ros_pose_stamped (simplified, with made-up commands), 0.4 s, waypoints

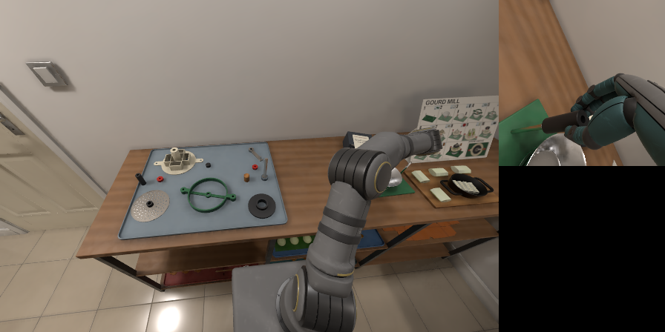R 474 -360 161, 10 -20 -97, 97 26 4, 14, tips 12 26 104, 20 54 105, 5 52 105. Base. Head -6 47. Camera 19 150 662, 68 -7 -73, -10 -99 0
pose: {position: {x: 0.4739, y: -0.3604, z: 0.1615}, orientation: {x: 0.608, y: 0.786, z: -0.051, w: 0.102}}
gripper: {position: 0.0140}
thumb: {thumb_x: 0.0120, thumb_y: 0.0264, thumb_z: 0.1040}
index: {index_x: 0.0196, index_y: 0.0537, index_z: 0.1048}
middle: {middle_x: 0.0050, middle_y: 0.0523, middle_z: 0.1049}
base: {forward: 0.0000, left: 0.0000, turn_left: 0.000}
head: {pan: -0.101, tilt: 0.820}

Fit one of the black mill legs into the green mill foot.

pose: {position: {x: 0.4737, y: -0.3604, z: 0.1479}, orientation: {x: 0.608, y: 0.786, z: -0.051, w: 0.102}}
gripper: {position: 0.0004}
thumb: {thumb_x: 0.0140, thumb_y: 0.0374, thumb_z: 0.1010}
index: {index_x: 0.0186, index_y: 0.0467, index_z: 0.1028}
middle: {middle_x: 0.0049, middle_y: 0.0475, middle_z: 0.1030}
head: {pan: -0.103, tilt: 0.820}
